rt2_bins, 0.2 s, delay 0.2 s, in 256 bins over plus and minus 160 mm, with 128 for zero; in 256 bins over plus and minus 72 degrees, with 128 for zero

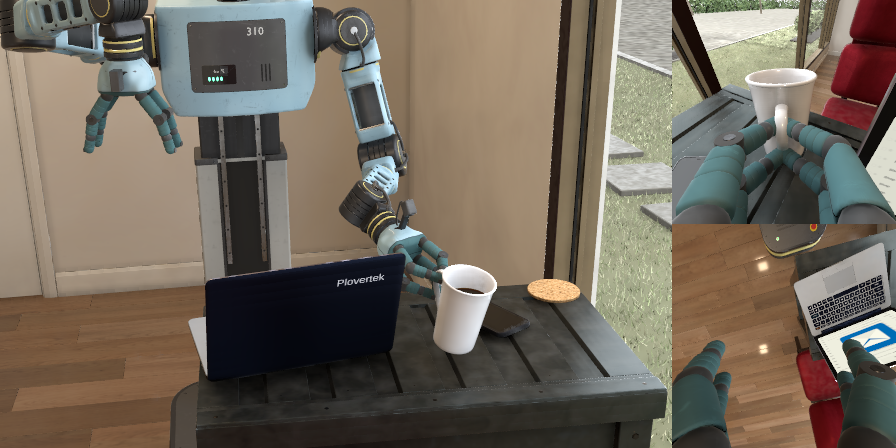R 544 -191 376, 0 0 -100, 26 97 0, 112, tips 19 -66 131, 19 66 131, -19 66 131, -19 -66 131. L 625 286 122, 83 41 -39, 44 -90 0, 0, tips 18 2 129, 19 -6 131, -19 -5 129, -19 4 129. Camera 1967 -73 752, -93 13 -35, 15 99 -2

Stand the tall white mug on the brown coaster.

0 128 128 128 128 128 128 0 128 128 128 128 128 128 128 128 128 128 128 128 109 148 134 130 126 131 255 128 128 128 128 128 128 128 128 128 128 128 128
